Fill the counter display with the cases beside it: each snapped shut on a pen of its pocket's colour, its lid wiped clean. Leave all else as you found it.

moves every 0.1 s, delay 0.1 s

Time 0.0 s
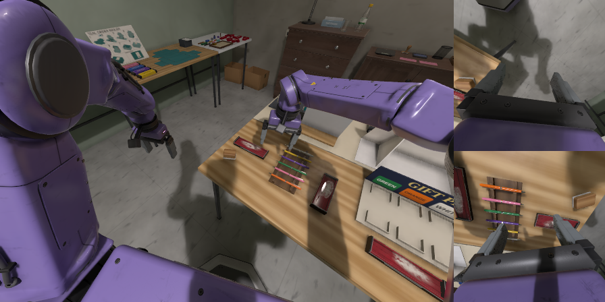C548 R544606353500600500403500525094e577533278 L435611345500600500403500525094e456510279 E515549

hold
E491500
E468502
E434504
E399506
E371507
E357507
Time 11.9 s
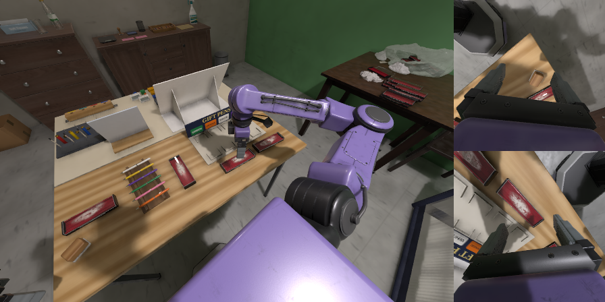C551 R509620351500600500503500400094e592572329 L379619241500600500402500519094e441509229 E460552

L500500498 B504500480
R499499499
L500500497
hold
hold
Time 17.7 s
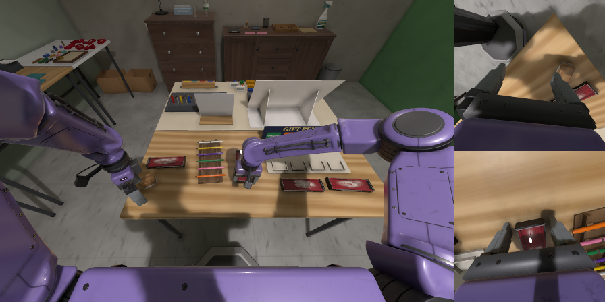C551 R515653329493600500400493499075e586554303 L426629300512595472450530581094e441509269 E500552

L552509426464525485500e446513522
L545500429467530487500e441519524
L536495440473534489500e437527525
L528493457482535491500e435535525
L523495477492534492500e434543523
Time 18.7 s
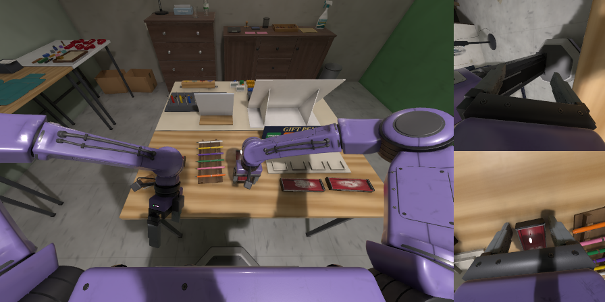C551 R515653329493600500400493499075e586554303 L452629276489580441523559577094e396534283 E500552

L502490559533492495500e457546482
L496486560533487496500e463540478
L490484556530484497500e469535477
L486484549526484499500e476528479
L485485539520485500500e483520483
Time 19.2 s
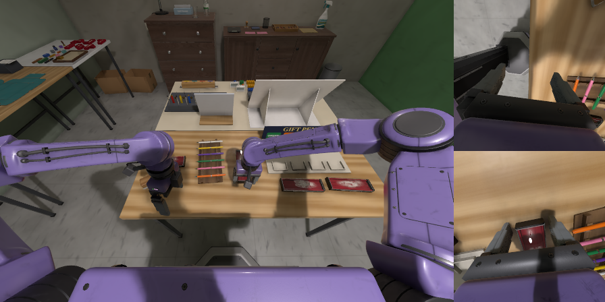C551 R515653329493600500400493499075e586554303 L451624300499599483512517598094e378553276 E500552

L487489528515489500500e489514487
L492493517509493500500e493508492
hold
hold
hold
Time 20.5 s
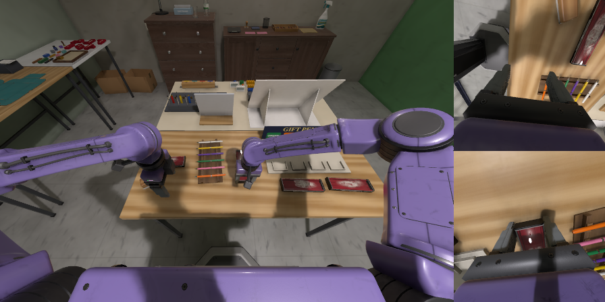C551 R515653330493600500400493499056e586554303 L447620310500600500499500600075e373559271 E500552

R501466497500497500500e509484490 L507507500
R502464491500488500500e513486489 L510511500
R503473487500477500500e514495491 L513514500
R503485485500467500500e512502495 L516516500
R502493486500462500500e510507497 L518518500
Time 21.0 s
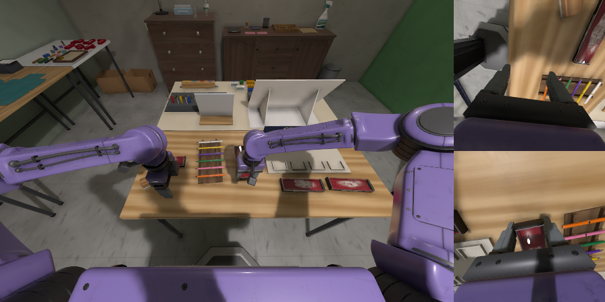C551 R516642327493600499401493487056e590550300 L450623310500600500499500600075e375559274 E500552

R502497486500460500500e508509499 L519519499
R503498485500459500500e507509499 L519520499
R503498484500459500500e508509499 L518519499
R504500484500459500500e508510499 L518519500
R503501484500459500500e508510499 L518519500
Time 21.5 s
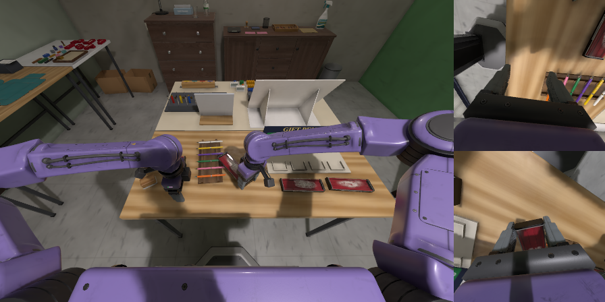C551 R517640321495600495424493435056e594553299 L458631310500600500499500600075e380560282 E500552

R503501485500459500500e505510500 L518518500
R503502486500459500500e505510500 L516517500
R503503487500461500500e505509500 L514514500
R503506487500465500500e503510501 L512512499
R502510488500471500500 L510510500
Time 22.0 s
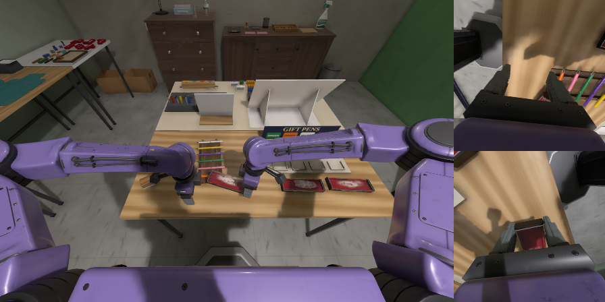C551 R518641315498600493475493404056e596557299 L465639310500600500499500600075e387562289 E500552

R502518490500482500500 L508509499
R501525492 L511508500
R501529495 L523509499
R500525498 L535511500501500500500e532504524
R501517500 L542514500502500500500e540506527
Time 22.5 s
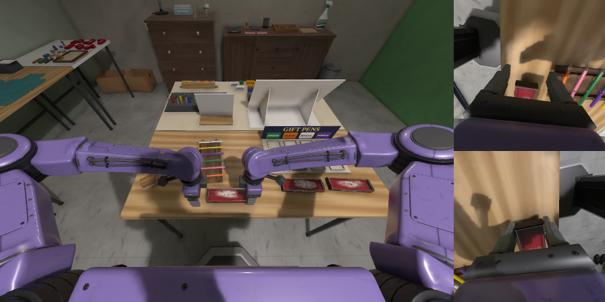C551 R519649311500600493501493400056e596562300 L470643310500600500499500600075e392563294 E500552

L539517500e536509523
R500502500 L527520499e527511516
L514519500501500499500
L504514500
hold
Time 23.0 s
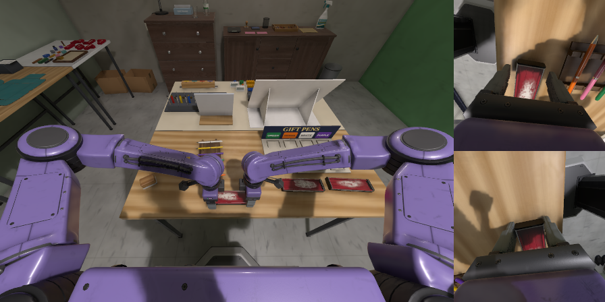C551 R519653311500600493501493400056e595564301 L483650310499600502499498600075e405566303 E500552

hold
hold
L500499500500500500460
L500499500500500500460
L499500500500500500460
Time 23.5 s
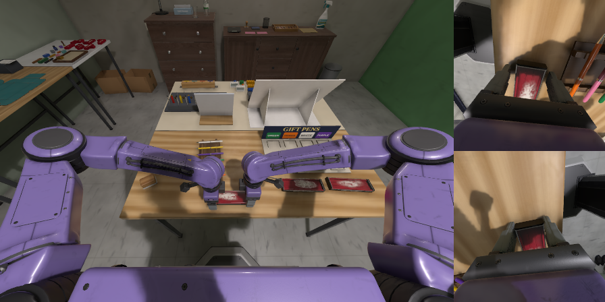C551 R519653311500600493501493400056e595564301 L484652310500600502499498600060e405567303 E500552

L500500500500500500490
L500500500500500500490
L500499500503500500490
L500498500507500500500
L500496500513500500500
L500495500518501500500e502492500
L500494500522501500500e505492501
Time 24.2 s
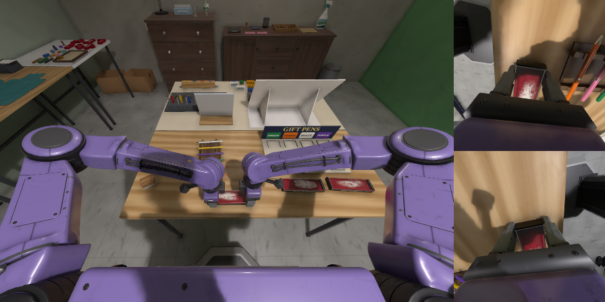C551 R519653311500600496502496400056e595564300 L484651310499600508498492600055e406565303 E500552

L500494500522501500500
L500496500515501500500
hold
hold
hold
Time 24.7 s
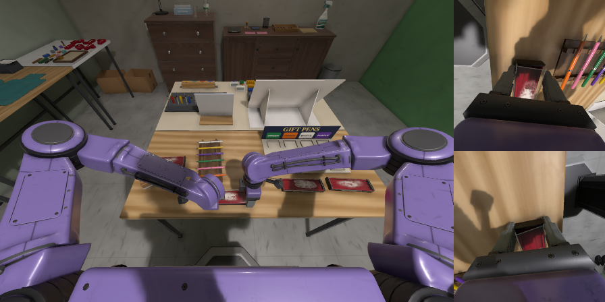C551 R519653311500600494501494400057e595565301 L484650310500595530499470595057e408564304 E500552

R500500500499500500537 L500499500501501500518
hold
hold
hold
hold
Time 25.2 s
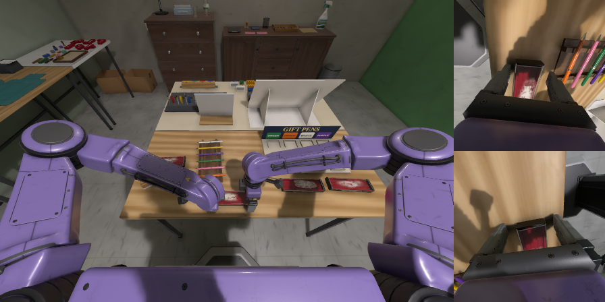C551 R519653311500600493501493400094e595565301 L484650310500595531500469595075e408563304 E500552

R501494498501500500500 L503500500494500500500
R502486495504500500500e506494495 L507500500485499500500
R503480493505500500500 L512500500474499500500e503508502
R503478492506499500500 L516499500466499500500e508514505
R503483494 L518497500460500500500e512518507
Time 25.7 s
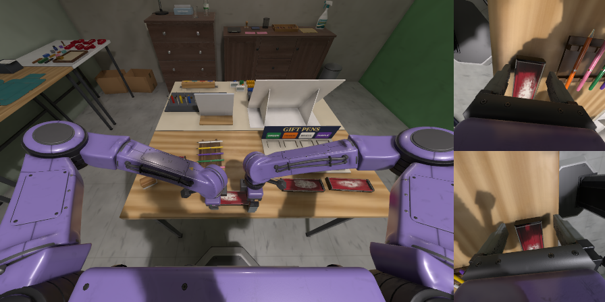C551 R520648309500600497501497400094e597563299 L486650310499599513499487599075e408564304 E500552

L518496500458500499500e520521509
R501498499501500500500 L517495499460500499500e523523509
L516494499464500499500
L512495496474500499500
L506497492485500499500
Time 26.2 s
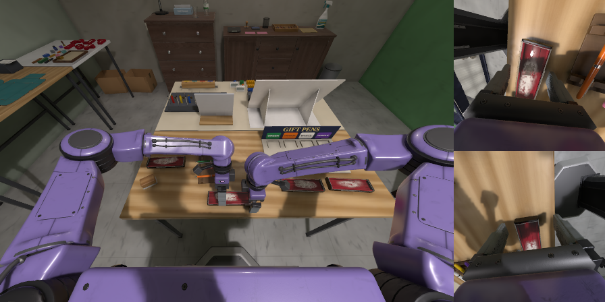C551 R521645308500600500502500400094e599560298 L493648310500591457499543591075e416573307 E500552

L502496490
L499493492
L500489495
L500485496
L500483494
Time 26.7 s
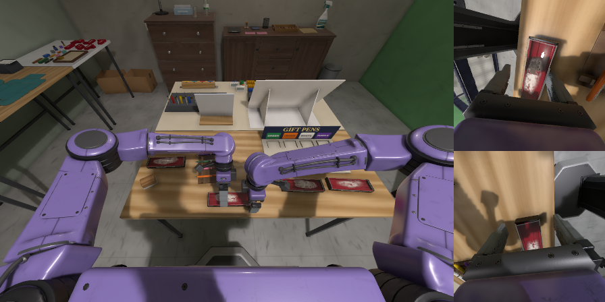C551 R521645308500600500502500400094e599560298 L494645307501587450499550587075e418573308 E500552

L500481492
L500482489502500500500
L500484486505500501500e493488497
L500487480510500501500e491487496
L500490475515500500500
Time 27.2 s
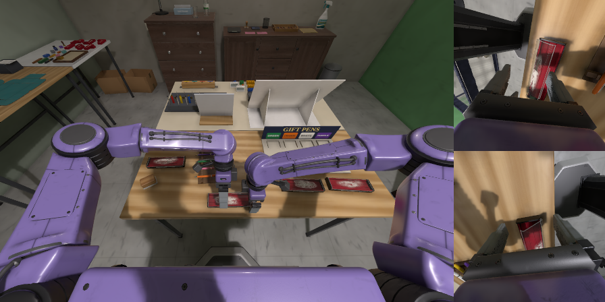C551 R521645308500600500502500400094e599560298 L494638303500588453499547588075e416568307 E500552

L500494470521500500500
L500499468525500500500
L499497478526500500500e500472494
L498490494525500500500e501471493
L493489520519499500500e493482493
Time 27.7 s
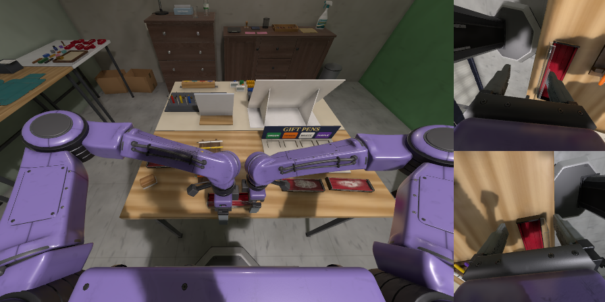C551 R521645308500600500502500400094e599560298 L494636292500599484499516599075e414558305 E500552

L486494544511498500500e484495493
L481501561e478509495
L478505568501498500500e479514496
L477506568501498500500e485516498
L477506568502497500500e490514499
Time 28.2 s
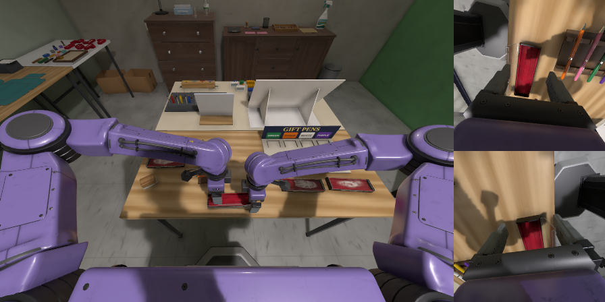C551 R521645308500600500502500400094e599560297 L487635315500600497496503600075e407557302 E500552

L478506568e493513500
L478506568502498500500e499512502
L479506565501498500500e503513504
L480505561501498500500e506513505
L484504550501498500500e507511505
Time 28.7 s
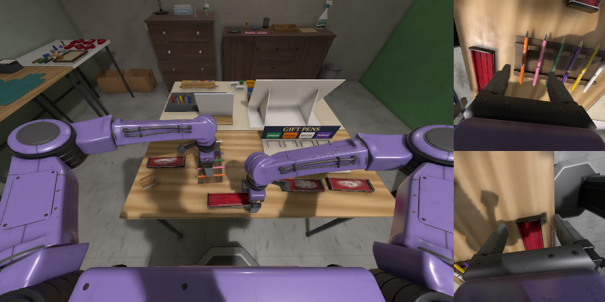C551 R521645308500600500502500400094e599560298 L478637340500600499493501600075e406562302 E500552

L487503539e508509505
L492502525
hold
hold
hold
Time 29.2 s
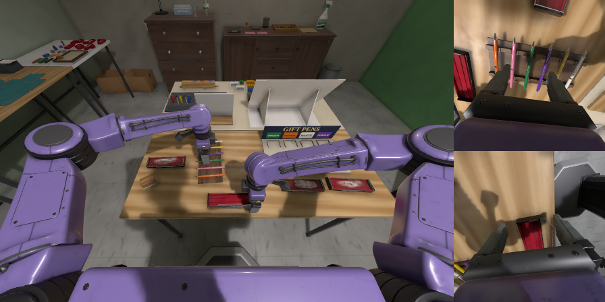C551 R521645308500600500502500400094e599560298 L474638353500600499492501600075e408565304 E500552

hold
hold
L501508499501499500460
L501515498501499500460
L501522497500499500468
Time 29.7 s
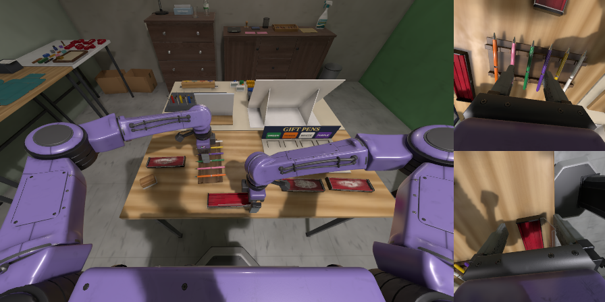C551 R521645308500600500502500400094e599560298 L474639353500600500491500600045e408565304 E500552

L501523497
L501522498
L501520498e502512502
L500514498e500511501
Le499506500
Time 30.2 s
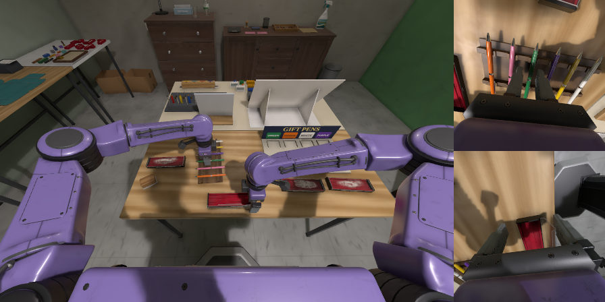C551 R521645308500600500502500400094e599560298 L474648352500600500491500600028e409569305 E500552

hold
hold
hold
L500499500500500500472
hold
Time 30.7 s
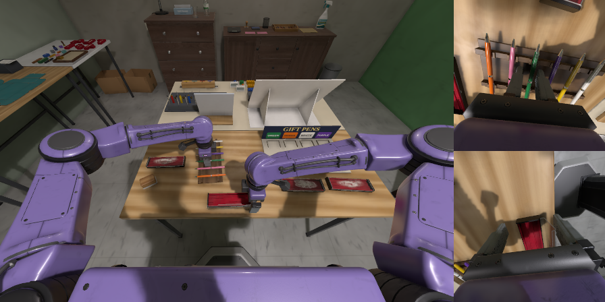C551 R521645308500600500502500400094e599560298 L474649352500600500491500600025e409571305 E500552

hold
L500501500
L500499499
L502487496
L506475488
L515473470498502500500e497482497
L523482450497503500500e499486498
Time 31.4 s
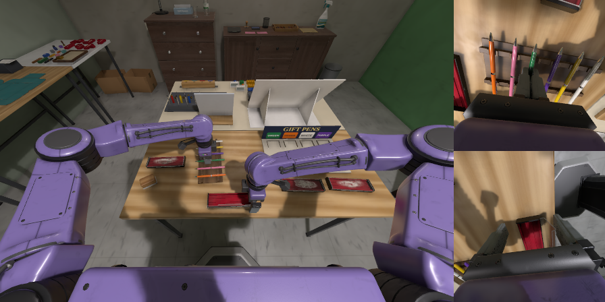C551 R521645308500600500502500400094e599560297 L475644350500600500491500600007e408566304 E500552

L530493436495504500500e503491500
L532498431495504500500e508492502
L533500431494504500500e513493504
L532501432494503500500e517493505
L528503441495503500500e519497506
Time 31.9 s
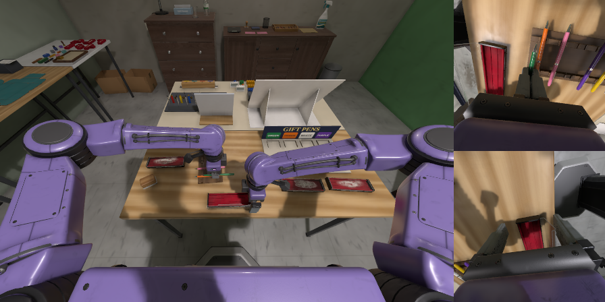C551 R521645308500600500502500400094e599560298 L486641327500600495496505600007e410563304 E500552

L522507452496502500500
L514514470
L507521485
L502523496
L500521500
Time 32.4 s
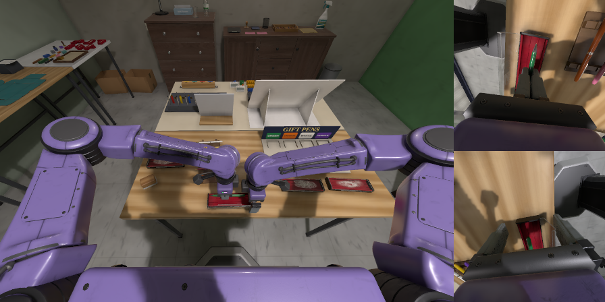C551 R521645308500600500502500400094e598560298 L495646308499599490498510599007e416564307 E500552

L500513500
L500507500
hold
hold
hold
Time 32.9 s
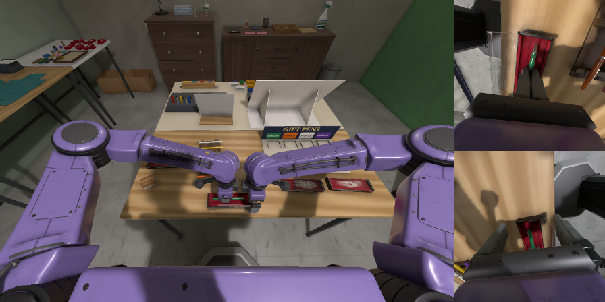C551 R521645308500600500502500400094e599560298 L495651308500599490498510599007e417567307 E500552

L500500500500500500510
L500500500500500500507
hold
hold
L498493500e497500499
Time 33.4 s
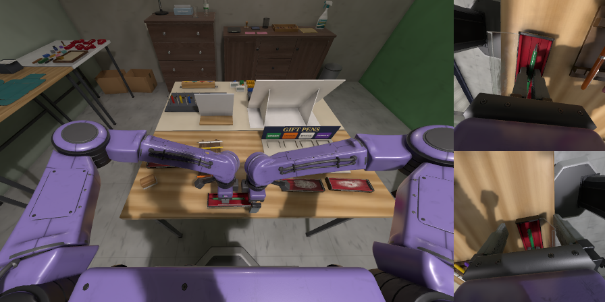C551 R521645308500600500502500400094e599560298 L495651308500599490498510599014e417567307 E500552

L495482501501498500500e490491496
R500496503500499500500 L482474506502497500500e478484491
R499491508500498500500 L463474515505497500500e462483484
R498488516500497499500 L447480525506499500500e448488477
R497490524 L439489534507500500500e447497474
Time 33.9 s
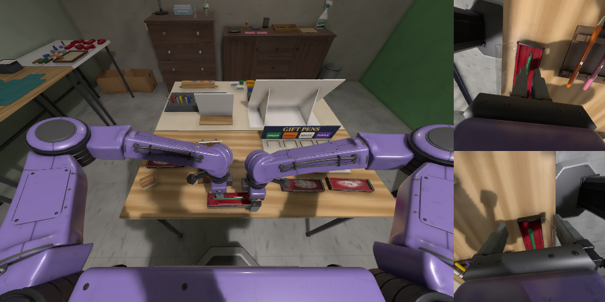C551 R520644309499600500503500400094e598560298 L488643311500600493496507600014e411562305 E500552

R492494528502498500500 L444496535505500501500e455503476
R483498529506499500500 L455499531504500501500
R473501526511500501500 L470500521
R463503522515500501500 L484500512
R464505517515500501500e466501516
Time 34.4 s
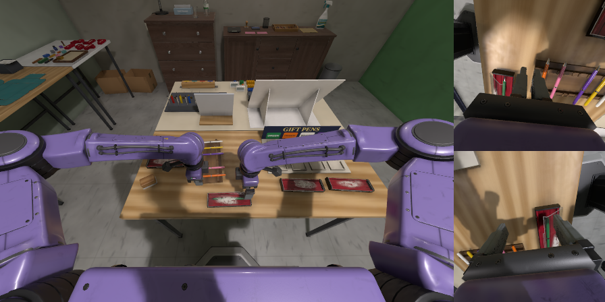C551 R514642320500600508505508400094e593559300 L468641323500600500495500600014e393563295 E500552

R472509512512500501500
R484513507
R493517503
R498515501
R500513499501500500500
